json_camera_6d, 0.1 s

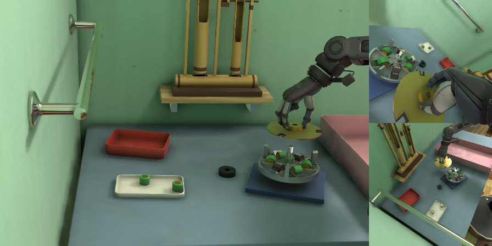R 269 3 1339, -4 94 35, -99 2 -16, 30, tips 13 18 105, 21 60 105, 5 61 105, -8 35 47, -18 35 43. Base. Camera 1373, 4 -93 -36
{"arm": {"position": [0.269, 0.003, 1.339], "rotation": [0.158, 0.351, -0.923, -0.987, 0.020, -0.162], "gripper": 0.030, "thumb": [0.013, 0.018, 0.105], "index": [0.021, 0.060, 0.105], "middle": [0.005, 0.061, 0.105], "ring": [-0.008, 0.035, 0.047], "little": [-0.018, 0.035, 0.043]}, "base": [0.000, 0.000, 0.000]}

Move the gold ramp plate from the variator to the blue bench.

{"arm": {"position": [0.270, 0.044, 1.373], "rotation": [0.097, 0.362, -0.927, -0.994, -0.004, -0.106], "gripper": 0.015, "thumb": [0.015, 0.039, 0.099], "index": [0.019, 0.049, 0.102], "middle": [0.005, 0.051, 0.102], "ring": [-0.009, 0.036, 0.046], "little": [-0.018, 0.034, 0.044]}, "base": [0.000, 0.000, 0.000]}
